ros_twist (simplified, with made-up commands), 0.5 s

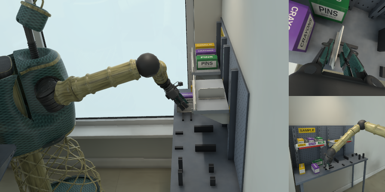R 844 -190 824, 49 -30 -82, -50 -86 1, 30. Base. Camera -29 -1779 1898, 32 82 -48, 91 -40 -9

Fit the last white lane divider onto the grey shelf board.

twist: {linear: {x: 0.018, y: -0.012, z: -0.028}, angular: {x: 0.00, y: 0.00, z: 0.00}}
gripper: {position: 0.030}
cmd_vel: {linear: {x: 0.000, y: 0.000}, angular: {z: 0.000}}
